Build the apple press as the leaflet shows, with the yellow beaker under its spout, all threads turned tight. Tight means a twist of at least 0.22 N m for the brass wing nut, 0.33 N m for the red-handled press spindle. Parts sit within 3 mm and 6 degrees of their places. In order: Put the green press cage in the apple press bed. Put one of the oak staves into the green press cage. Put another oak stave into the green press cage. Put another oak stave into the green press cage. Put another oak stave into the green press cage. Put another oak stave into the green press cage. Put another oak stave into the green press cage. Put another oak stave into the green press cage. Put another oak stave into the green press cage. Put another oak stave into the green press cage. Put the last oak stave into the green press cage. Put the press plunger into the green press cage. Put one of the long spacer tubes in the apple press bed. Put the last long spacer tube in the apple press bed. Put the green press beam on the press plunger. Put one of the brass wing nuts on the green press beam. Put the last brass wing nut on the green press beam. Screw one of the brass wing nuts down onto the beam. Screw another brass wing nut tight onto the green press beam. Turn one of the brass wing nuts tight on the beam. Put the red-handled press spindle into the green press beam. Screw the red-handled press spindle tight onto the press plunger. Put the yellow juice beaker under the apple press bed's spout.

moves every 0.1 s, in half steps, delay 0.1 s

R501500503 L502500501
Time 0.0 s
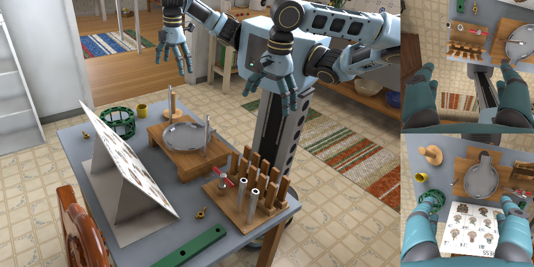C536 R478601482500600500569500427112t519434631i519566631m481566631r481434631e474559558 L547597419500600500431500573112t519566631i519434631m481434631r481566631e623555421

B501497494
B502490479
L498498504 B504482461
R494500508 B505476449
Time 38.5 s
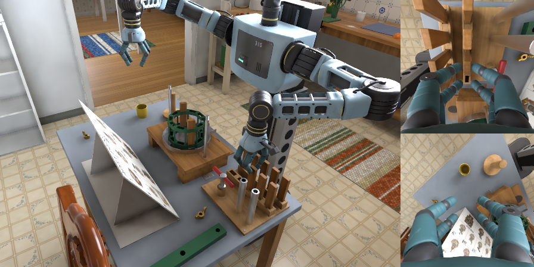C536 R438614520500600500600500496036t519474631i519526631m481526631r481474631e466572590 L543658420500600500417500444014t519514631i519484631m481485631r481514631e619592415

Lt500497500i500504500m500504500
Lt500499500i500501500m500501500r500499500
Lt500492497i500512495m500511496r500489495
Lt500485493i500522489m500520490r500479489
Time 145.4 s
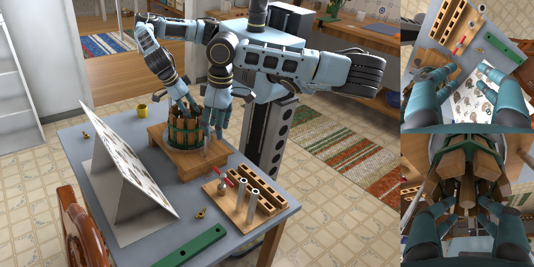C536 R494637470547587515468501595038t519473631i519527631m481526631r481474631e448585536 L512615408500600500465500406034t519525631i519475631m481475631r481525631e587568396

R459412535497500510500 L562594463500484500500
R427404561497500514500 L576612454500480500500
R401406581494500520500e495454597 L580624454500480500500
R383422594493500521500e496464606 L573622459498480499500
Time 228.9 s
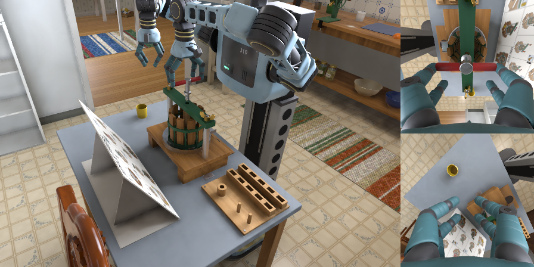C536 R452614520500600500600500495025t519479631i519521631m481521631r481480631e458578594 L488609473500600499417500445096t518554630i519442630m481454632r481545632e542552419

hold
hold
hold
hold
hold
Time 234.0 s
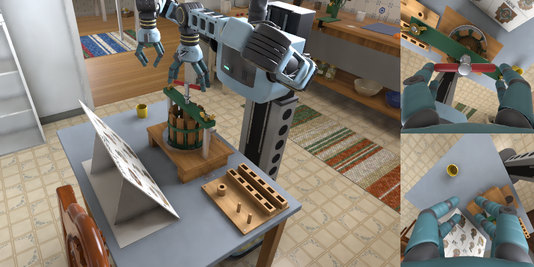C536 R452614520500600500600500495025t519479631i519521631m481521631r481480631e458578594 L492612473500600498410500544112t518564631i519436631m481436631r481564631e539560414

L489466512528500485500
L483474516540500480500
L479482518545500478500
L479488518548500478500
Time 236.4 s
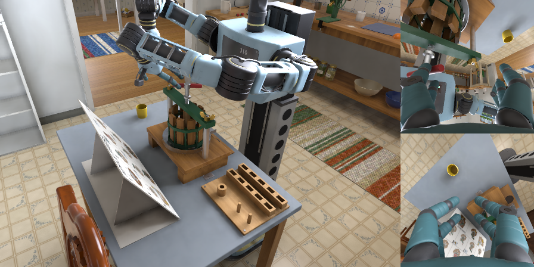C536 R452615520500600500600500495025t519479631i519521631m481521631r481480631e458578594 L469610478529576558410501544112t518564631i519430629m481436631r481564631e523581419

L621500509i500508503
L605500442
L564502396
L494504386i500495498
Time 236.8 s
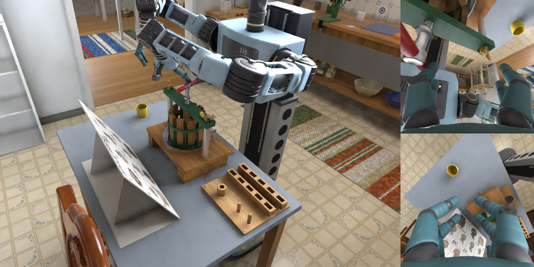C536 R452614520500600499600500495025t519479631i519521631m481521631r481480631e458578594 L483610485527577557410499544105t518564631i519443634m481436631r481564631e531581411

L434504402i500491497
L395506459i500491497
L387504522i500494498
L425504583i500498499
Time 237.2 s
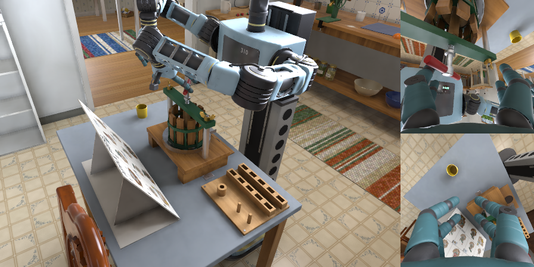C536 R453614520500600500600500495025t519479631i519521631m481521631r481480631e458578594 L478611470528576558410500544112t518564631i519435631m481436631r481564631e532583409

L477502617
L545502607i500505502e496492507
L598502572i500507503e533492459
L619500506i500507503
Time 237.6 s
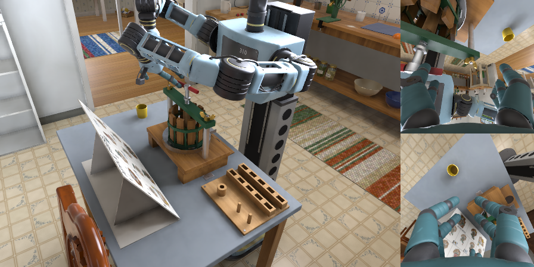C536 R452615520500600500600500495025t519479631i519521631m481521631r481480631e458578594 L470612483529577557411500545112t518564631i519430629m481436631r481564631e523582420

L609500442i500504501
L555502395
L494504382i500496499
L432504410i500493498
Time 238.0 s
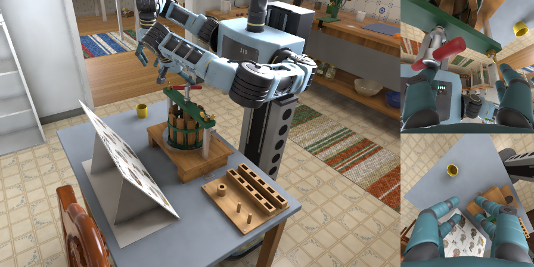C536 R452614520500600499600500495025t519479631i519521631m481521631r481480631e458578594 L485612481527577558410499544105t518564631i519443633m481436631r481564631e534582408

L392506457i500492498
L391506527
L420504584
L485502614
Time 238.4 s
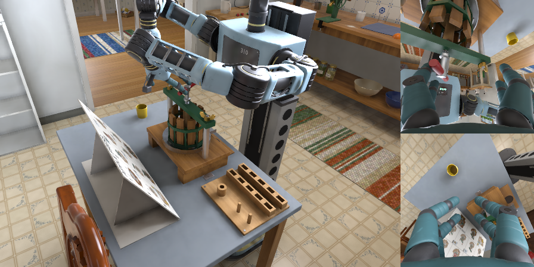C536 R452614520500600500600500495025t519479631i519521631m481521631r481480631e458578594 L473612470528576558410500544112t518564631i519432630m481436631r481564631e528584413

L545502612i500506502e495492509
L599502565i500508503e538496452
L623502506i500507502e567498420
L602500438i500503501
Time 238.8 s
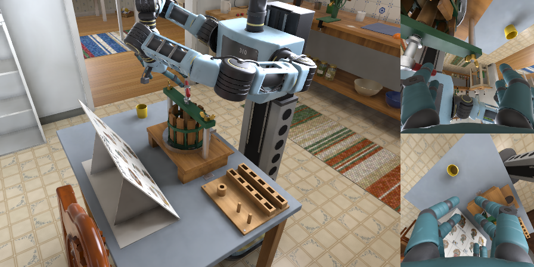C536 R452615520500600500600500495025t519479631i519521631m481521631r481480631e458578594 L474613486528577557411500545112t518564631i519435631m481436631r481564631e525582417

L557500395
L489502388i500495499
L429504407i500493498
L393506462i500492497
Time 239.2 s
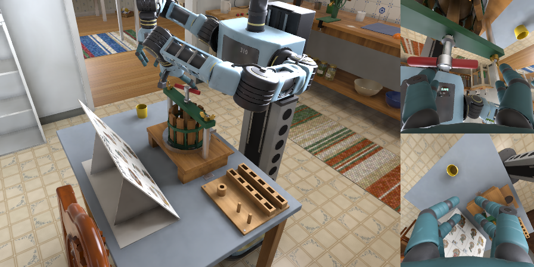C536 R453614520500600499600500495025t519479631i519521631m481521631r481480631e458578594 L485613476527577558410499543106t518564631i519442633m481436631r481564631e535583406

L388506525
L429504585
L482502617
L549502605i500506503
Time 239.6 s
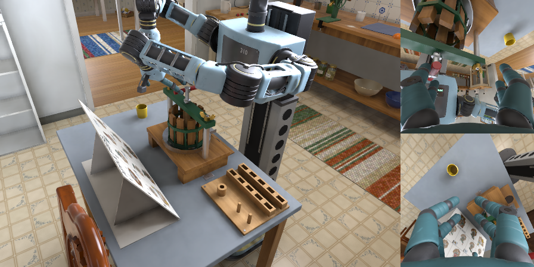C536 R452615520500600500600500495025t519479631i519521631m481521631r481480631e458578594 L470614474529576558410501544112t518564631i519429628m481436631r481564631e525584416

L600502568i500508503e534496457
L619502501i500508503e566498422
L605500438i500503501
L550502395
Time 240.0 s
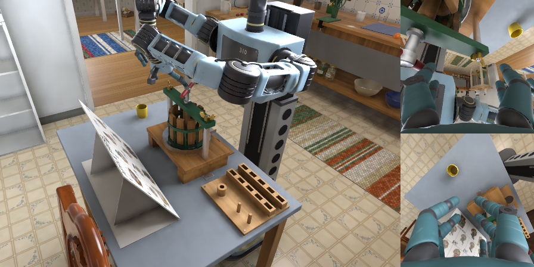C536 R452615520500600499600500495025t519479631i519521631m481521631r481480631e458578594 L479614487528577557410500544109t518564631i519439632m481436631r481564631e527583414

L490502384i500495499
L428504413i500493498
L392506460i500493498
L402506528i500496499
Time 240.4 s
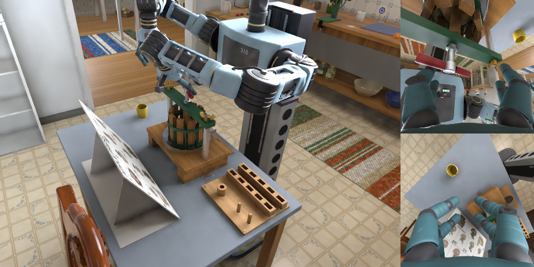C536 R453614520500600500600500495025t519479631i519521631m481521631r481480631e458578594 L482614472527577558410500543110t518564631i519438632m481436631r481564631e535585406

L435504577i500499500
L476502585
L504498565i500506503
L516490538i500507503
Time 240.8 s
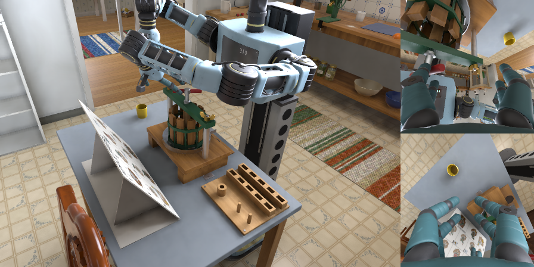C536 R452615520500600500600500495025t519479631i519521631m481521631r481480631e458578594 L469615477529577557411501545112t518564631i519430629m481436631r481564631e524585417

L515480519i500508503
L510470507i500507502
L505464503
L503472499i500501500
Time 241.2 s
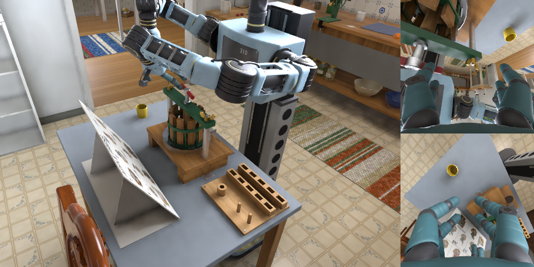C536 R452614520500600500600500495025t519479631i519521631m481521631r481480631e458578594 L471613482528577557410500544111t518564631i519437632m481436631r481564631e524584418

Li500498499
hold
hold
hold
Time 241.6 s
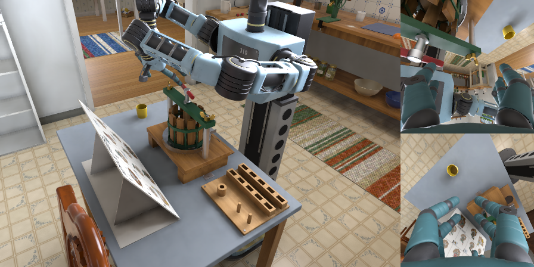C536 R452614520500600500600500495025t519479631i519521631m481521631r481480631e458578594 L471610482528577558410500544111t518564631i519437631m481436631r481564631e524582419

L521498491486480506500t500493501i500506500m500506500r500494500
L537500481469460511500t500487501i500512500m500512500r500488500e554456449
L556502466451438515500t500487500i500512500m500512500r500488500e581428436
L571502460439422513500t500489500i500511500m500511500r500489500
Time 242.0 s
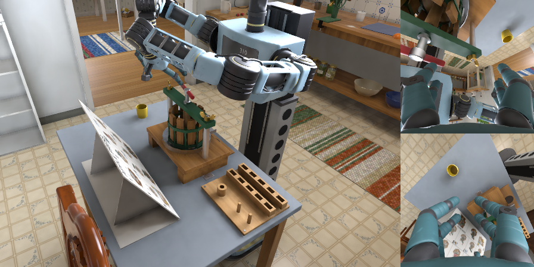C536 R452615520500600500600500495025t519479631i519521631m481521631r481480631e458578594 L472610481522581555407500537101t518558631i519441631m481441631r481559631e527580415

L577504457432414509500t500489500i500511500m500511500r500489500
L577506457429410501500t500488500i500512500m500512500r500489500
L570510457431414493500t500489500i500511500m500512500r500489500
L561516462438422488500t500489500i500511500m500511500r500489500
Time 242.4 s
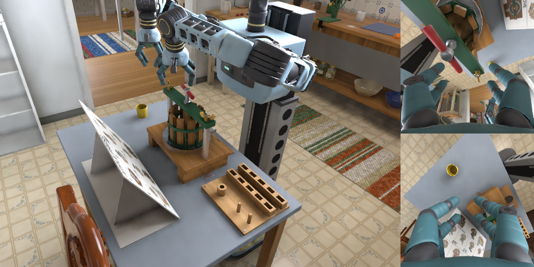C536 R453614520500600500600500495025t519479631i519521631m481521631r481480631e458578594 L483611475499596529400501495073t518544631i519454631m481454631r481546631e540566409

L542528472455444490500t500488500i500512500m500512500r500489500
L526538484t500488500i500512500m500512500r500489500
L514532491t500489500i500512500m500512500r500488500
L506520497t500494500i500505500m500505500r500489500
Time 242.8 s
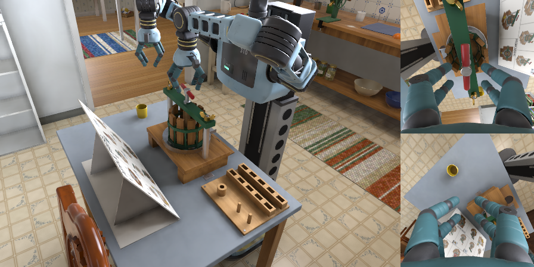C536 R452614520500600500600500495025t519479631i519521631m481521631r481480631e458578594 L490615470499600502408500461046t518530631i519467631m481467631r481534631e544557413

Lt500497500i500506500m500506500r500494500
Lt500498499i500502499m500502499r500498499
Lt500495498i500508498m500508498r500494498
Lt500499500i500503500m500502500r500498500
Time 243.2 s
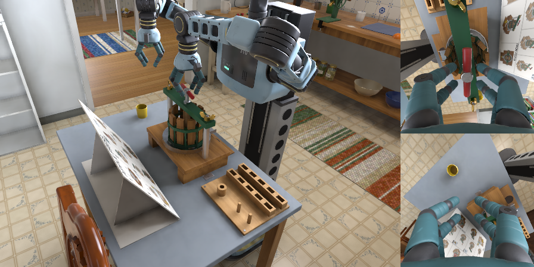C536 R452614520500600500600500495025t519479631i519521631m481521631r481480631e458578594 L490617469499600500409500460033t518523631i519474631m481475631r481525631e543557413

Lt500496500i500504500m500504500r500495500
Lt500497501i500503501m500503501
Lt500496500i500504500m500504500r500496500
Lt500496500i500504500m500504500r500495500
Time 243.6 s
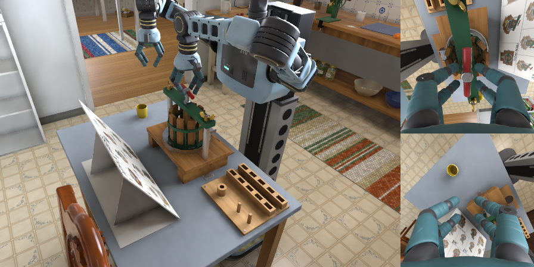C536 R452614520500600500600500495025t519479631i519521631m481521631r481480631e458578594 L490617469500600500408500460024t518519631i519479631m481479631r481521631e543557413

Lt500495500i500505500m500505500
Li500505500m500505500r500496500
Lt500496500i500505500m500505500r500496500
Lt500501500i500505500m500505500r500496500
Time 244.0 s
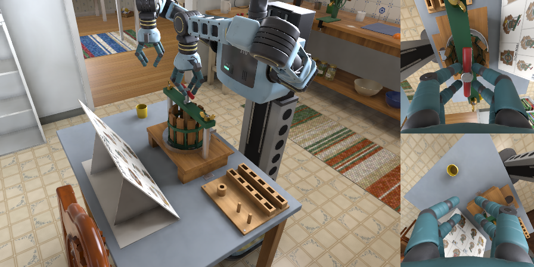C536 R452614520500600500600500495025t519479631i519521631m481521631r481480631e458578594 L490617469500600500408500460014t518514631i519484631m481484631r481516631e543557413

Lt500501500i500500501m500501500r500496500
Lt500495499i500507498m500506498r500494498
Lt500484493i500522489m500521489r500479489
Lt500476487i500534478m500534479r500466479
L503500499500506500500t500474485i500537474m500537474r500463475
